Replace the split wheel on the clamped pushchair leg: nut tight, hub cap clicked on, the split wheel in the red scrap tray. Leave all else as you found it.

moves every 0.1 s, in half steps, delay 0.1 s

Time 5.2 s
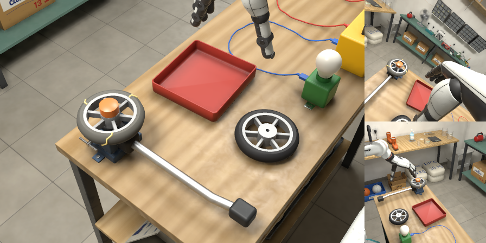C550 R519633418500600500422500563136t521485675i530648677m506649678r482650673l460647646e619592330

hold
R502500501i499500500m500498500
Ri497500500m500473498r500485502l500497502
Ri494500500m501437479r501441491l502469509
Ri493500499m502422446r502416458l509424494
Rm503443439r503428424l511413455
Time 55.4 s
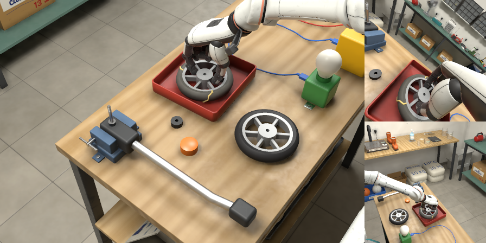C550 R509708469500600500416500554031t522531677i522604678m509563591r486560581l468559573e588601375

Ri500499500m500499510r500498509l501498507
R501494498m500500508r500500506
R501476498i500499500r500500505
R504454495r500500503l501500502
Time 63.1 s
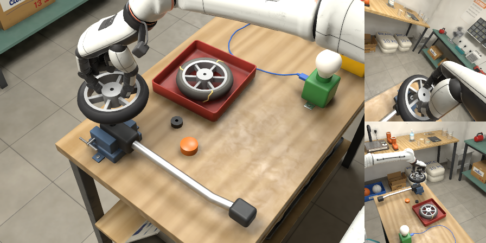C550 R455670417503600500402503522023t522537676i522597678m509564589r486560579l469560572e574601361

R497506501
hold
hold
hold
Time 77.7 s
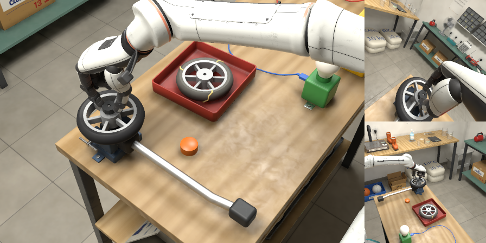C550 R453682417500600499410500544010t520546676i521591678m509563589r485560580l469560573e574601359

R501502496501554498500
R501502498501554498500t504514496m500501500r500501499
R501502498503544499500t502507498i501491498
Rt500501500i500501500m500499500r500499500
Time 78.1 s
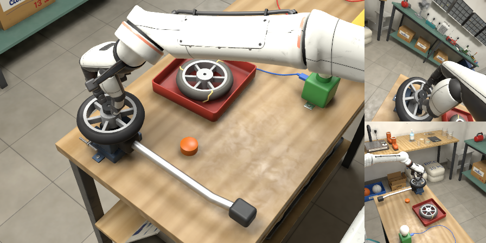C550 R453682417499600499435500576010t520546676i521591678m509563589r485561580l469560572e573601356

Rt500499500m500499500r500499500
R503502499501500498500i500502500
Rt501498500i500502500
Rt500497500i500502500
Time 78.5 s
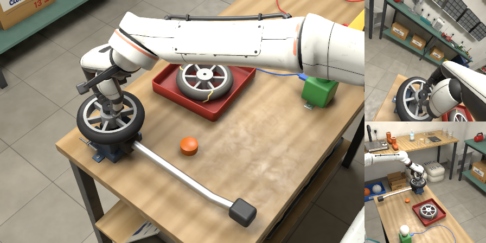C550 R453683417500600500438500579013t519544676i521593678m509563589r486560580l469560572e571601355

Rt501491500i500507500m500500503r500498503l501498504
Rt501491500i500506500m500498510r500498508l500498504
Rt501493501i500504500m500497511r500500507l501497508
Rt501497501m500499510r500499505l500499505
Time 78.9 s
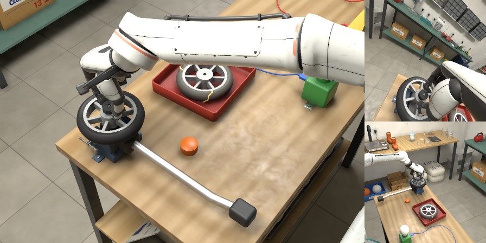C550 R453683417500600500438500579024t520535676i521600678m509561595r486558585l469558576e571601355

R506494496m500502506r500500503l500500504
R513492488m500502505r500500503l501500502
R522492487500498500500r500500503l501500502
R529494498500492500500r500500503l501500502
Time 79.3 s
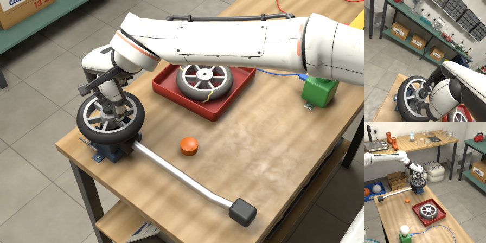C550 R454682415500600500438500578027t521533677i521601678m509562604r486558590l469557581e573600354

R533498504500488500500r500500503l500500502
R536498501498488499500i500494500r500500503
R532498489498488499500i500493499l501499501
R527498480500488500500i501491499l501499501
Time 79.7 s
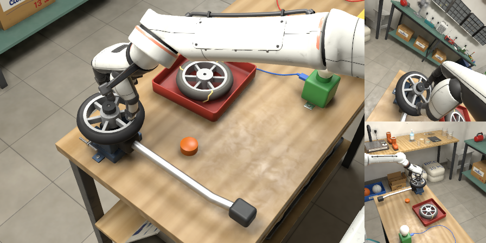C550 R461682416500600501432500573029t521533677i520606679m509562605r486558593l469556584e578598353

R518498475500486500500i501490499
R507498471498486499500i502491499
R496500471498486499500i502493499
R484500470497484501500i502495499
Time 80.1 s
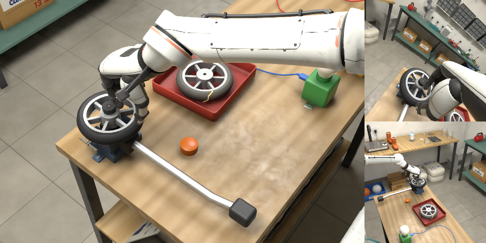C550 R464682412500600501426500567024t521533677i521596677m509562605r486557594l470556584e584596351

R478498479497484501500i501501500
R475500492498486499500i500503501
R475500503500486500500t500499500i499505501
R478498513499486502500i498508502
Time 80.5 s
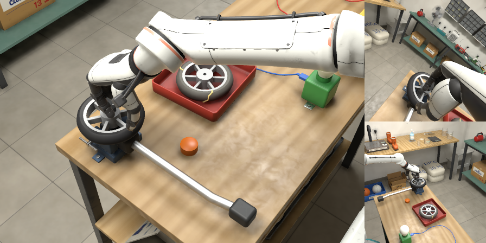C550 R459682408501600500419500558022t521533677i523592677m509562605r486557594l470556584e581597351

R483498521499488502500i498511502
R488498532499488502500i498511501
R499498536499488502500i498511501
R510498540499488502500
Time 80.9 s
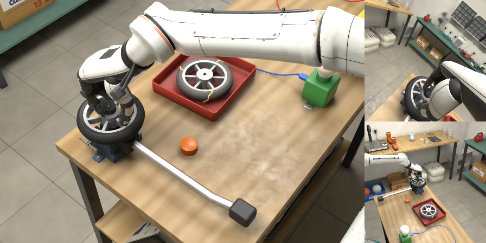C550 R455682412500600500413500549028t521533677i522601678m509562605r486557594l470556584e577599355

R519498535499488502500
R524498526500488500500i499498500
R530498516500488500500i500496500
R533498509500488500500i500494499
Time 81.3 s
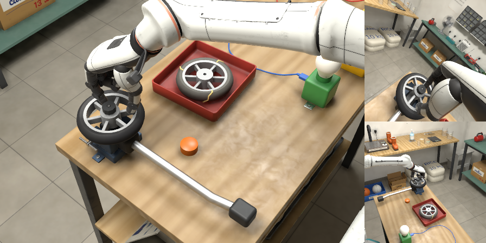C550 R458682419501600500408500540031t521532677i520607679m509562605r486557594l470556584e577599358

R532498500500488500500i501492499
R528498489499488502500i501491499
R523498479499486502500i502491499
R515498472498486499500i502491499
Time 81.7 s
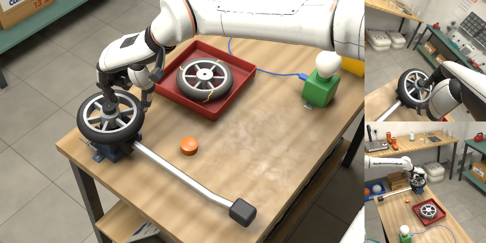C550 R465682419499600501405499532029t521532677i520604678m509562605r486557594l470556584e582597357

R502500467498486499500i502493499
R491500467498484499500
R483498476498488499500i501501500
R476500484i500503501
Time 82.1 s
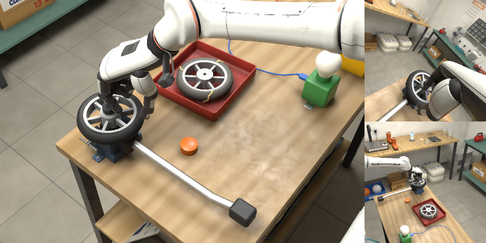C550 R465682412500600501402499522024t521532677i522594677m509562605r486557594l470556584e584597356

R473500492i499506501
R471498504500500500500i499509502
R473498515i498510501
R479498526i498511501
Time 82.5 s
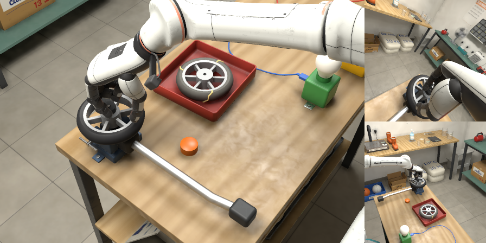C550 R458682411501600500402501521024t521533677i523594677m509562605r486557594l470556584e579598357

R491498535i497510501
R503498537i497506501
R515498534
R522496526i499498500
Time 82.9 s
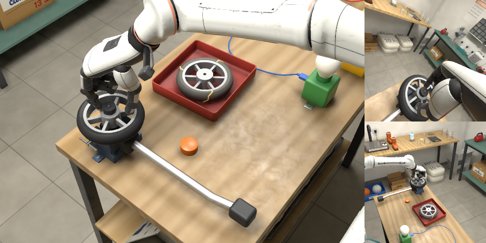C550 R456682417500600500402500521030t521533677i520606679m509562605r486557594l470556584e575601361

R528496515i501495499
R533498504i501493499
R533498493i502492499
R530500484i502491499
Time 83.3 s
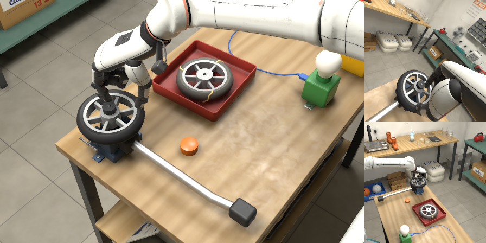C550 R462682420500600500402500521031t521532677i520607679m509562605r486557594l470556584e578599361

R522498472i502490499
R512500464i502491499
R496500460i502494499
R486498465i502499500
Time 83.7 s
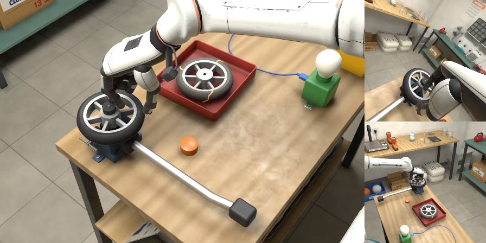C550 R466682415500600500402500522025t521532677i521595677m509562605r486557594l470556584e583597357

R479500477i501501501
R475500488i500503501
R471498497i499507501
R471498508i498510502
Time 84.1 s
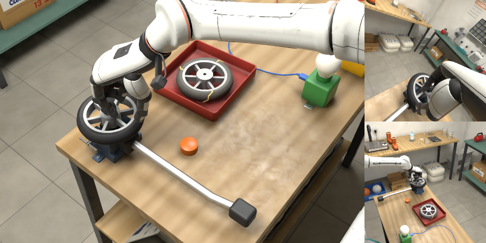C550 R461682411500600500402500521022t521532677i523590677m509562605r486557594l470556584e581598356

R477498521i498512502
R484498530i497511502
R496498537i497510501
R509500538
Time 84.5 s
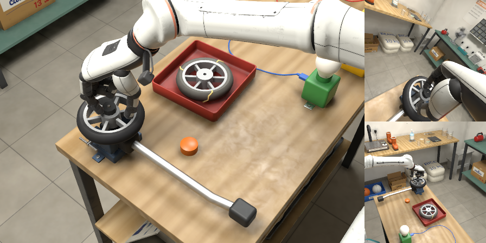C550 R456682414501600500402501520029t521533677i522604679m509562605r486557594l470556584e576600359

R518498531i499499499
R526496521i499497499
R532496510i500496499
R534498500i500494499
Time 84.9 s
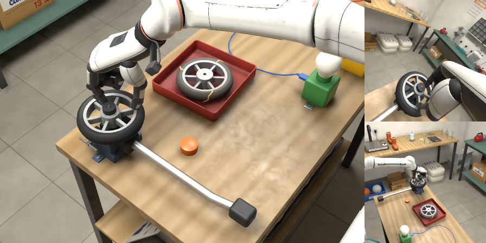C550 R460683420500600500402500521031t521532677i520607678m509562605r486557594l470556584e576600361

R530498488i501493500
R526500478i502491500
R517500468i502491499
R504500461i502492499
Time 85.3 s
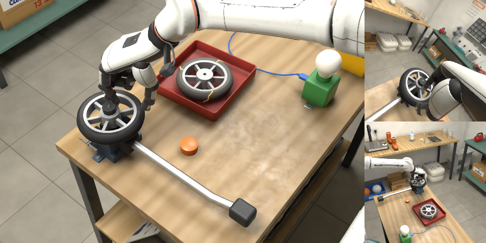C550 R466682419499600501403499522028t521532677i520602678m509562605r486557594l470556584e582598359

R490500460i502496499
R480498469
R476500480i500503501
R471500491i499506502
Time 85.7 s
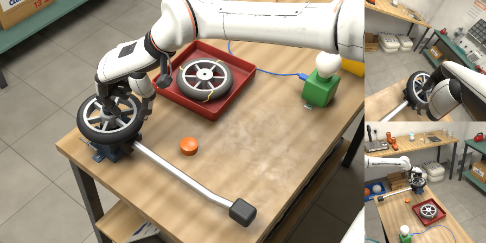C550 R463683411500600500402500521024t521532677i523593676m509562605r486557594l470556584e583597356

R471498504i499507502
R473498515i498510502
R481498527i498509501
R491498535i498510501
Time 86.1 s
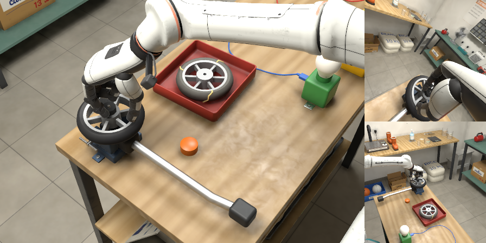C550 R457683411501600500402501521025t521533677i523596678m509562605r486557594l470556584e578599358

R499498532i498506500
R504498517
Ri499498500
Ri499497500
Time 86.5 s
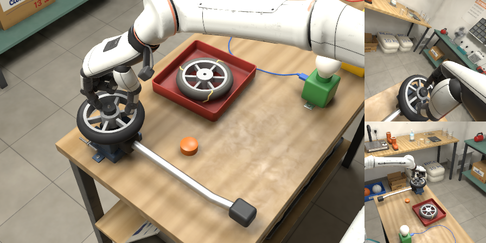C550 R456683417500600500402500521030t521532677i521606679m509562605r486557594l470556584e575601361

R502498501i500495499
R503498503500498500500i500494499
R503498508i500493499
R506498511500496500500i501493499
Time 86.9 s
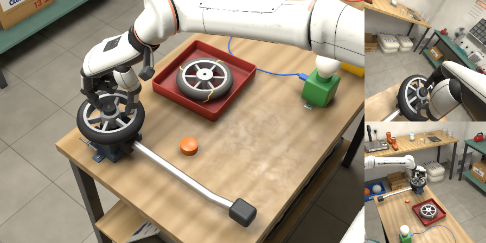C550 R456683417500600500402500520030t521532677i520605678m509562605r486557594l470556584e575601361

R508500512500496500500i501493499
R509500510500496500500i501493499
R512498509500496500500i501493499
R512498509500496500500i501492499
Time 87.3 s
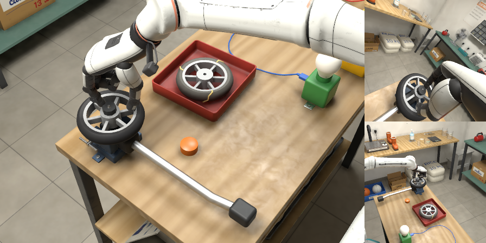C550 R457683419500600500401500517029t521532677i521603678m509562605r486557594l470556584e575601362

R512498507500496500500
R515498506500496500500i501491499
R516498504500496500500
R516498504498496499500i501491499
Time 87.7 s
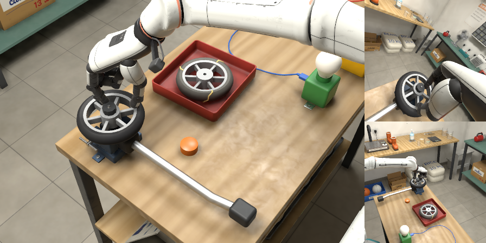C550 R459683421500600501401500514028t521532677i521602678m509562605r486557594l470556584e575601363

R515498501498496499500i501491499
R515500499500494500500
R514500497500494500500i501493499
R515498495498494499500
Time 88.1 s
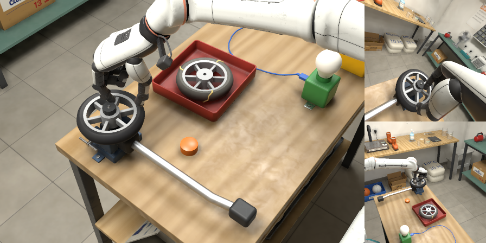C550 R461683422500600501401500511026t521532677i521598678m509562605r486557594l470556584e577601363

R515498495i501496499
R513498494500496500500i501498499
R511498494500494500500i501500500
R512498492498494499500i500501500
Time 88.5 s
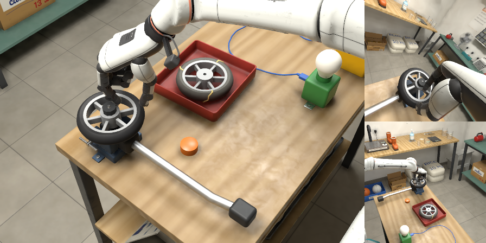C550 R464683422500600501400500508024t521532677i522594677m509562605r486557594l470556584e578600363

R510500491498494499500i500503501
R508500490i500504501
R507500488500494500500i500504501
R506500485i500504501
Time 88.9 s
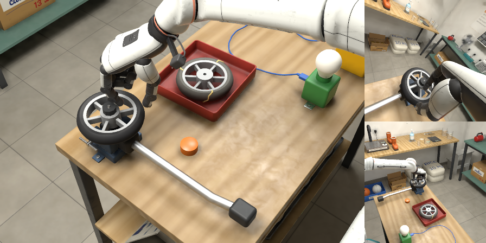C550 R466682420500600501400500505025t521532677i522596678m509562605r486557594l470556584e579600362

R503500486498494499500i500505501
R503500486498494499500i500506501
R501500487498494499500
R499500485500494500500i500507501
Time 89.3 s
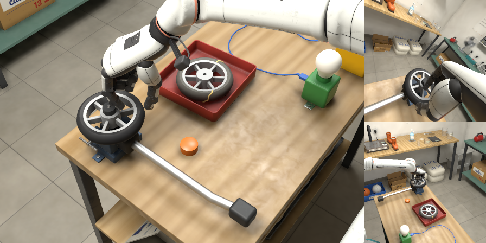C550 R466683418500600500400500501026t521532677i522597678m509562605r486557594l470556584e580599362

R499500487500494500500
R496500488i499508501
R495500490500496500500
R493500491500494500500i499508500
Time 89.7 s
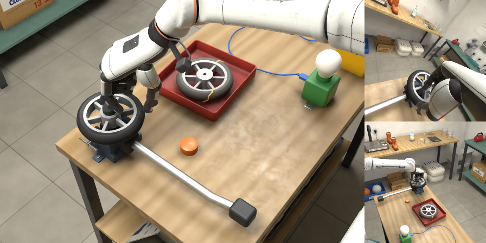C550 R466683416500600500400500497026t521533677i522597678m509562605r486557594l470556584e580599361

R491498490500494500500i499509501
R490498492500496500500i499510501
R490498494500496500500i499511501
R489498496500494500500i498511501
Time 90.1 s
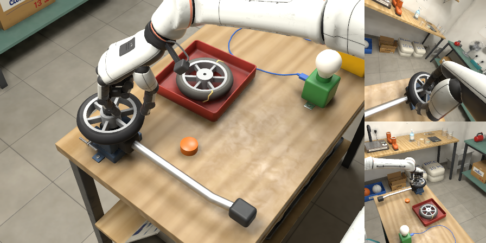C550 R464683413500600500400500494026t521533677i522597678m509562605r486557594l470556584e579599361

R489498500i498510501
R489498502499496502500
R490498503499496502500
R490498503500496500500i498504500
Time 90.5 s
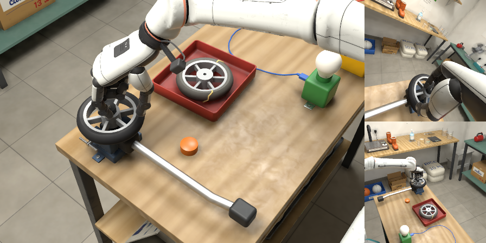C550 R462683413500600500401500489029t521532677i522604678m509562605r486557594l470556584e577601362

R490496505i498502500
R490498505502496501500i498500500
R491496507i499499500
R493498508499496502500i499498500
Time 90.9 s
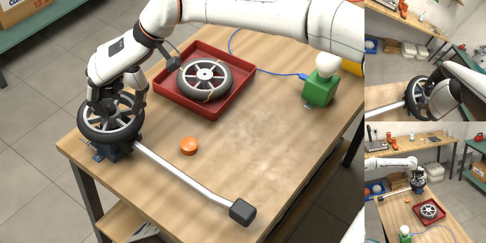C550 R459683413501600500401501486030t521532677i520606678m509562605r486557594l470556584e574602364

R492498510i500497500
R494498510500498500500i500496500
R494496510502496501500
R496498511502496501500i500496499
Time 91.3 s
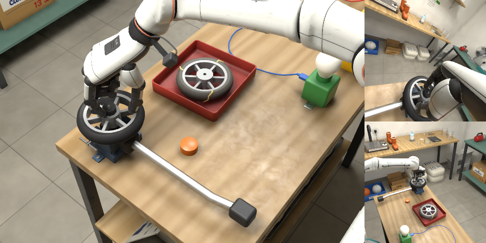C550 R457683415500600500401500483029t521532677i521603679m509562605r486557594l470556584e572604366

R497498514
R498498516500498500500i500496499
R500498517500496500500
R501498513
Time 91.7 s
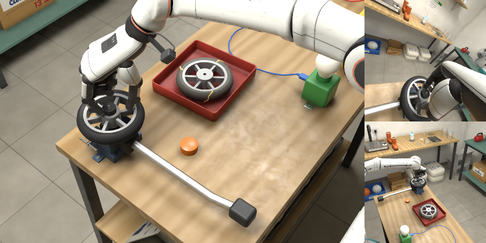C550 R456683416501600500402500480029t521532677i521602678m509562605r486557594l470556584e570606368

Ri499495500
R505496504
Ri500494499
Ri500493499
R497500503i501492499
R485502501i501492499
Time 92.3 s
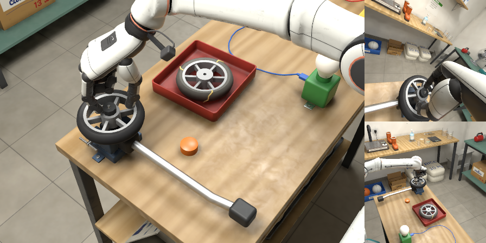C550 R456683417500600500402500479029t521532677i521603678m509562605r486557594l470556584e569606369

R485502499
R494500498i500498499
R501496498501500503500i500503500
Ri500504501
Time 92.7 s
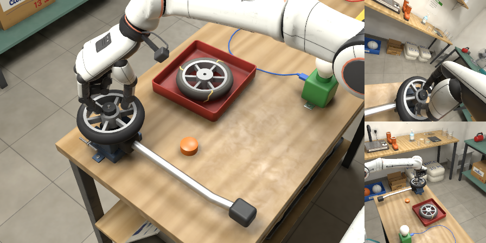C550 R453684417501600500402501480025t521532677i522595677m509562605r486557594l470556584e567608370

Rt501501500i500502501
Rt500507500i499495500
Rt500512500i500488500
Rt500513500i500488500
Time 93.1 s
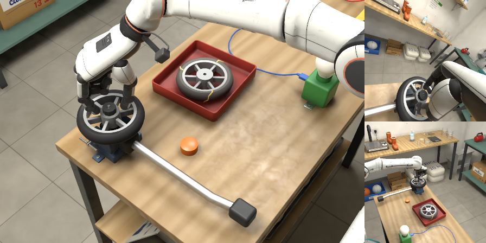C550 R453683417500600500402500479025t521534677i522598678m509562605r486557594l470556584e567608369

Rt500504499i500496499r500500499
Rt501510497i502488496m500500497r500500497l500500497
Rt502520492i504478491m500499495r500500496l501500496
Rt503527490i505472489r500500496
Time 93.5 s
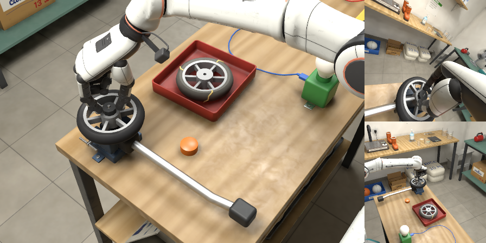C550 R453683417500600500402500479012t521543676i521591678m509562605r486557593l470556584e567608369

Rm500500495r500500496l501501496
Rt503527491i505471490m500500495r500500496
Rr500500496l501501497
Rm500500496r500501496l500501497
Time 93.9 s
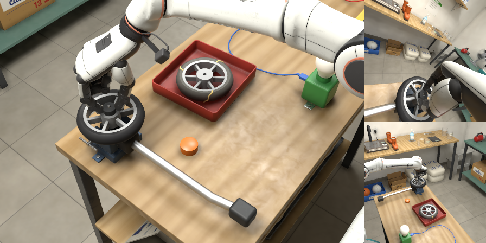C550 R453684417500600500402500480009t522545675i522590677m510562598r486557588l470556579e567608369

Rm500500496r500501496l500501497
hold
R503496499500508500500m500500496r499501496l500501497
R503496499500520500500
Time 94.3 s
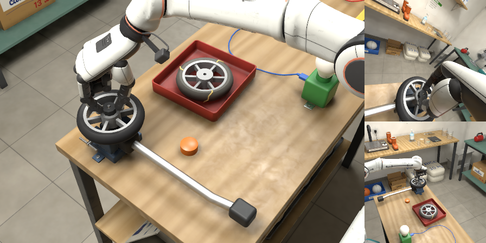C550 R453684417500600500402500480009t522545675i522590678m510561593r486558583l470558575e568608369

R503496499500526500500t502527491m500501497r499501497l500501498
R503496499500530500500m500502498r500502498l500501499
R502496501502532501500
R502496501502530501500t507527491r500502499
